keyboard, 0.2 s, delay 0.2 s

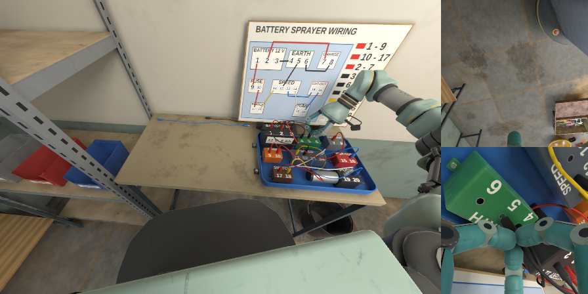R 388 451 450, -45 89 -13, -86 -46 -23, 1, tips 0 -7 130, 9 4 133, -8 4 132. L -411 206 50, 0 100 0, 98 0 17, 142, tips 0 82 147, 71 -41 147, -71 -41 147. Base. Head -10 50. Camera 531, 0 77 64, 100 0 0

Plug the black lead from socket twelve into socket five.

R> d1 f1 i2 l5 x1
